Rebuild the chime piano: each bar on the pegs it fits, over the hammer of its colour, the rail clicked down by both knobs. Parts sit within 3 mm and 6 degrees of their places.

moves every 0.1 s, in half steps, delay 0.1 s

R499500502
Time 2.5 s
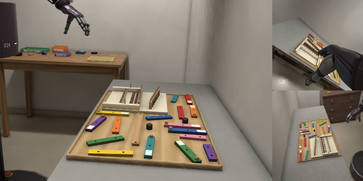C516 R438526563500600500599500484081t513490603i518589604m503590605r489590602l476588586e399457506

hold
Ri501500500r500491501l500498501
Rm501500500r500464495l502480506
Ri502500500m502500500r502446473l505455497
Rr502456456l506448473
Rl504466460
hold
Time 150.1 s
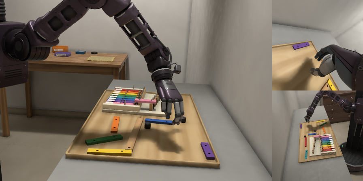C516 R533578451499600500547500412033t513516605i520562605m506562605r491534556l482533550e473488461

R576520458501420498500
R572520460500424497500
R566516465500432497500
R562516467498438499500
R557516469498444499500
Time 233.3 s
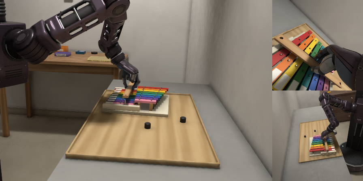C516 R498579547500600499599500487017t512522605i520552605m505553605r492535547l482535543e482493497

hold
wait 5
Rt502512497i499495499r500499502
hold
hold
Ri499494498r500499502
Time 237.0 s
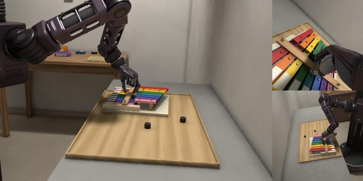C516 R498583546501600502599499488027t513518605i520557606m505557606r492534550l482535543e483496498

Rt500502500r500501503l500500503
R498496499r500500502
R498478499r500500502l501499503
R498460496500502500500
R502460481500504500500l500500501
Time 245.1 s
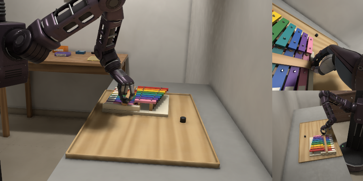C516 R494583516500600500584500446017t512523605i521552607m506553606r492535547l482535542e479489486

Ri499510499r500499505l501497503
Rt500497500i499506500m500504500r500499504l500499503
Rt500501500i499501500l500499505
R497488500i500499500r500500502
R497468500l501499503
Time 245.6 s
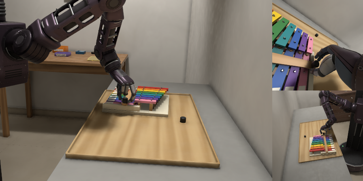C516 R494584516500600500584500446032t512517605i520562606m506561606r492534551l482534546e480489486

R508458499r500500502l501499502
R527466491r500500502l500500501
R559482483l500500501
R593492472500502500500r500500502e501510460
R617498464
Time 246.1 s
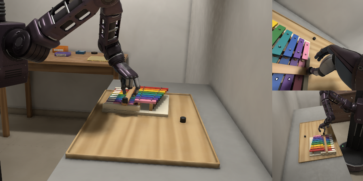C516 R497577515500600500584500446031t512518605i520561606m506561606r492534554l482533549e477486479

R623498459
R626498459
R625498461500502497500
R621502463e524540499
R610508467e525542507
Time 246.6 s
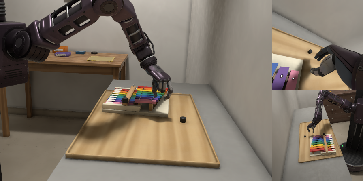C516 R530576505499600500584501445031t512518605i520561606m506561606r492534555l482533550e480493471

R583526476e527546511
R547554486e528548517
R519568495
R504562498
R499540502
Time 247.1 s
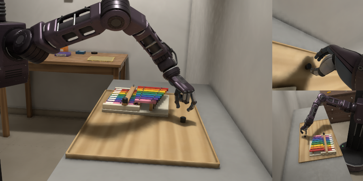C516 R548586499500600500583500445031t512518605i520561606m506561606r492534555l482533550e486504474

R497518500
hold
hold
hold
R497504500
R496512502
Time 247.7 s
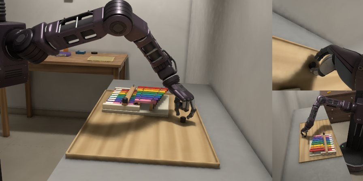C516 R548591499500600500583500445031t512518605i520561606m506561606r492534555l482533550e487507475

R496516502
R499514502
R498508499
R497502500
R497500500
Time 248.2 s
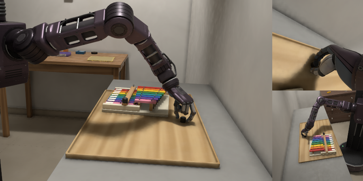C516 R548594499500600500583500445031t512518605i520561606m506561606r492534555l482533550e488509476

hold
hold
Rt500506500i500494500m500494500
hold
Rt500506500i500494500m500494500
Rt500505500i500494500m500494500
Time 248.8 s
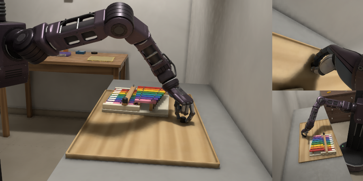C516 R548595499500600500583500445021t512523605i520556606m506556606r492534555l482533550e488509476

Rt500505500i500494500m500494500
Rt500501500m500499500
Rt501506498i499498499m499497498
Rt501512496i499497498m499496497r500500498l500501498
Rl501500498
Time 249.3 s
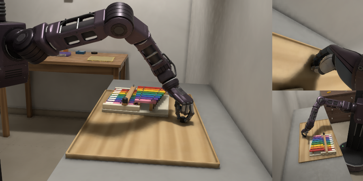C516 R548594499500600500583500445016t512524605i520552606m505553606r492534555l482533550e488509476

Rt501509498m500497499r500500497l501500498
R497482500t500507498m500496499l501500498
R497456500r500500498
R493426509500496500500r500500498l500500498
R483408525500486500500e475448486
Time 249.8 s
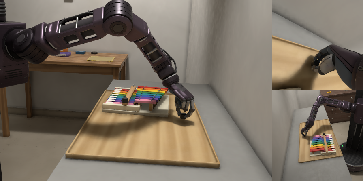C516 R548591499500600500583500445016t513525604i520553605m505554605r492534552l483533547e487507475

R468416551500470500500r500500498l500500498
R451448579500454500500
R439478597500444500500t501509498i499496499r500501498l500501499
R435492606500438500500t501510497i499495499m500495498l500501499
R433498608499436502500t501511497e497486526
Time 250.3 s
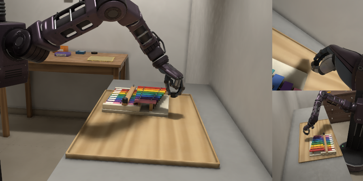C516 R538575516501600500597500476015t512525604i520553605m505553605r492534549l482534544e482496473

R433500608499436502500r500501499l500501499e498488532
R433500608502436501500e501492534
R433500608502436501500l500501499
R435500606502438501500
R435500606502438501500r499501499
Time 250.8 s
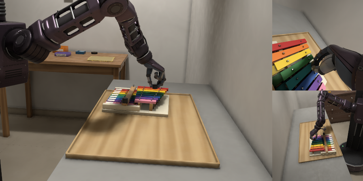C516 R522575543500600499595500531015t513525604i520553605m505553605r492535548l482535543e482493481

R433500608502436501500e506506548
R433500608502436501500e509516547
R437500603502438501500e512526543
R443500592503446500500e513530538
R457502571503458500500e512528530
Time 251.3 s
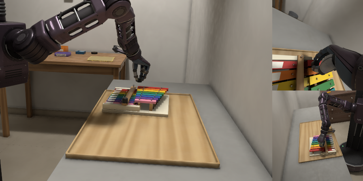C516 R506575569500600499566501575015t513525604i520553605m505553605r491536547l482535543e483495494

R475504541502476501500e508520522
R489510517502490501500e507516511
R493520505
R497522500
hold
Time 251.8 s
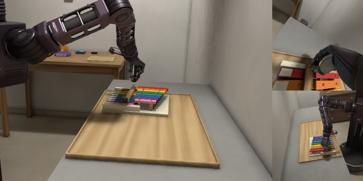C516 R501578577500600500553500585015t513525604i520553605m505553605r491536547l482535543e485499499

hold
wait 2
R496502499t500510497i499494498
R493504499
R493506499
R496506499t500509498i499496499
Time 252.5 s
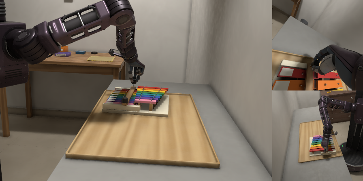C516 R501579577500600500554500584015t512525604i520552605m505553605r491536547l482535543e485500499

R498506499t500507498i500497499m500496498
R498508499
R497508500t501508498m500496499r500500501l500499501
R497510500
R497508500
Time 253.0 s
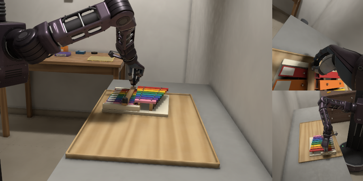C516 R501581577500600500554500584015t511525604i520552605m505553605r491536547l482535543e486502500

R498508499
hold
hold
hold
Rt501504499i499498499m500498499
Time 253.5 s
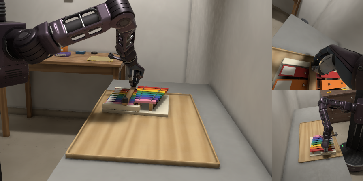C516 R501583577500600500554500584015t512525604i520552605m505553606r491536548l481534544e486503500

Rt500499500i500499500m500499500
Rt500498500i500502500m500502500
Rt500496500i500504500m500505500
Rt500492500i500509500m500509500r500500501l500500501
Rt501494500r500499504
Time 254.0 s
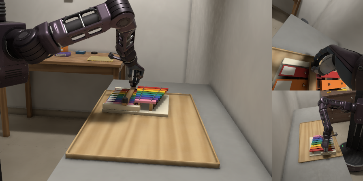C516 R501583577500600500554500584020t512522604i520554605m505555606r491536548l481534544e486503500

Rm500504500r500500503l501499504
Rr500498505l501499504
hold
hold
R497482500r500500502l500500501
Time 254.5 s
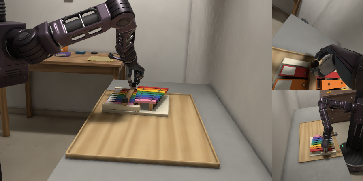C516 R501583577500600500554500584033t512517604i520562605m505562606r491535553l482533548e486503500

R497452500l500500501
R497444500
R497464500
Rl501500501
hold
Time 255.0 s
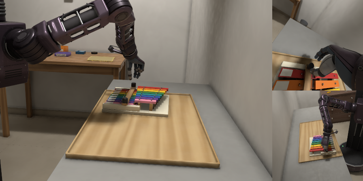C516 R500575577500600500554500584033t512516604i520562605m505562606r491534555l482533549e484498498

hold
Ri499501500
Rt513505500i500509500m500504501r500499501
Rt534523494i501527497m500522502r500500514l500499505
Rt543540481i502546486m499542497r497522540l497505524
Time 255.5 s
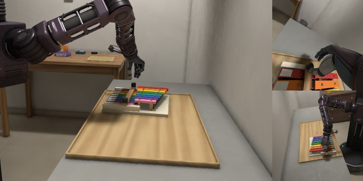C516 R501575577500600500554500584035t519518605i520567605m505565606r491533556l482533550e484498498

Rt531553467i502544481m498554485r494566539l490533537
Rt502553461i501531480m498545477r494582514l481562521
Rt490535474i500514488r497564490l484560501
Rt494515487i500503497m500507494l494533492
Rt499502498i497494506m500493506r500509493l500510494
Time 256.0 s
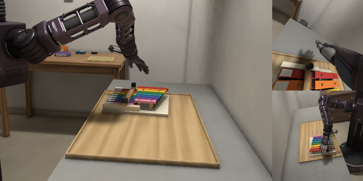C516 R501575577500600500554500584026t551584564i522618584m504627587r485614589l465592581e484498498

Rt499488508i492468521m499464519r500484510l501497502
Rt489476512i492441522m500426505r503445512l507468509
Rt479466508i496431512m501422474r506421486l514442492
Rt472464496i499454502m502447458r506436461l514445471
Rt479474494r504470461l515472464
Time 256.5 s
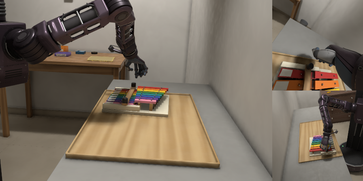C516 R501575577500600500554500584000t536559575i514554608m504545585r489548589l468545582e484498498

Rt488486495l507494479
Rm500500496r500499494l501499493
Rt497497498i500499500r500500495l500500497
R500506500i501496499m500500499
R501512498
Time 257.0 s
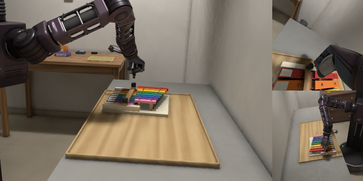C516 R501575577500600500554500584000t519538568i514544606m505537563r492533557l481532551e484498498

R504516498
R504516498i500499500
R501514498
R498512499
R497510500
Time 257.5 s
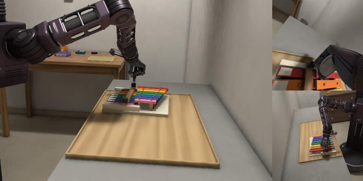C516 R502579576500600500554500584000t518537567i515539604m505537562r492534555l481533550e485500499

R497510500
R497510500
R498514499498500499500
R498518499
R498522499
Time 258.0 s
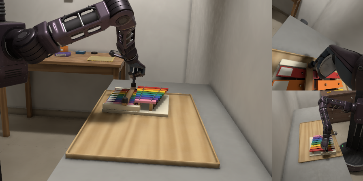C516 R502581577500600501554499584000t518537567i515538604m505537562r492534555l481533550e486501500

R498526499
R498528496
R498528496
Ri499505502
Ri499506502
Ri499504501
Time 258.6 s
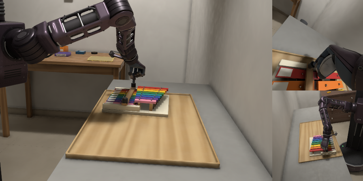C516 R502581577501600502554498584000t518537567i515537603m505537562r492534555l481533550e486502500

Ri499506502
R498516496
R497492495
R497478495i499506502
R498470493500498500500i499505502
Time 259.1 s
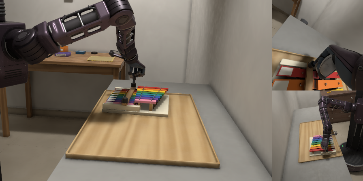C516 R502580576500600500554500584000t518537567i514541605m505537562r492534555l481533550e486501500

R495476473500492500500i500499500
R492488443500486500500i500497499
R488496415498480499500
R486500395498474499500
R485500386500472500500
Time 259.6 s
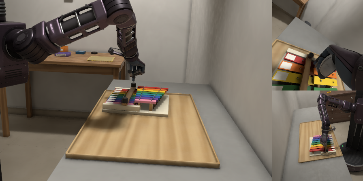C516 R500576564501600500544500590000t518537567i514541605m505537562r492534555l481533550e486499487

R484500384500470500500e483540362
R482500387497470500500e469520381
R481500388497470500500e455498399
R483500385497472500500e446494404
R485500386497472500500e442502409
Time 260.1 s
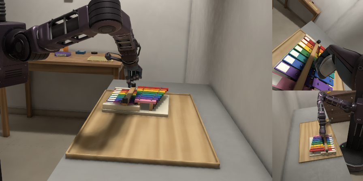C516 R497576535501600501520499598000t518537567i514540605m505537562r492534555l481533550e480504456

R488502402499476502500
R491502427499482502500
R495506455499488502500
R498512480
R499514494
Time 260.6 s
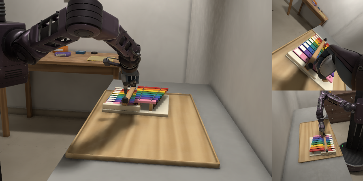C516 R494577516500600501504499600000t518537567i514540605m505537562r492534555l481533550e468506439

R500510500
R500508500
R499510502
R499512502
R499512502
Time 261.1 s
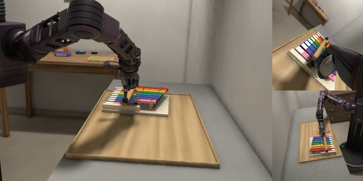C516 R494580516500600500504500600000t518537567i514540605m505537562r492534555l481533550e469507439

R500516500498500499500i500499500
R500520500
R498524499i500501500
R500528497i500502501
R500528497i500502501
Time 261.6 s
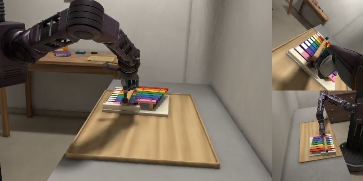C516 R494581517501600501504499600000t518537567i515537603m505537562r492534555l481533550e470508440

Ri500502501
Ri499503501
hold
hold
R496494492i499505502
R490458484i499506502
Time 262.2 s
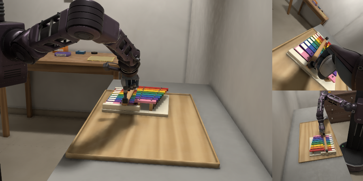C516 R494581517501600501504499600000t518536568i515536603m505537562r492534555l481533550e470508440

R475428467i499506502
R452412447i500502500
R437420431i500499500e396460441
R434432425
R445450437e405500449
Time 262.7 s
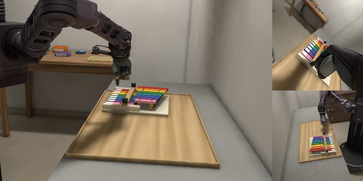C516 R485564504501600500504500600000t518537567i514541605m505537562r492534555l481533550e454500431

R462468458e437522461
R482484481
R494494495
hold
hold
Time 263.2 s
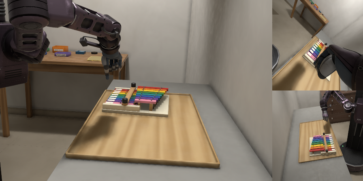C516 R478558496500600500504500600000t518537567i514540605m505537562r492534555l481533550e439501423

hold
hold
R500500503
hold
R500500503
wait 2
Rt500500502i500503501m500500501
Rt499499515i499515503m500501510r500499504l500500501
Rt497484532i500527504m499508527r499502522l501498512
Rt496464534i501541500m498532539r498524543l499509532
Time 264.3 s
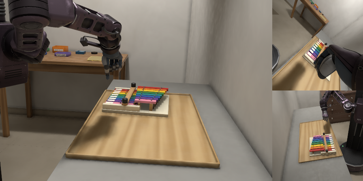C516 R479558497500600500504500600000t518537571i514544606m505536565r492533556l481533551e440501423

Rt496456521i503531498m499550532r497548542l495536539
Ri504523496m500538517r499549525l494553524
Rt499483499m500523502r500536505l496546504
Rt500493499m500511499r500516498l500520496
Rm500507499r500508498l501509495
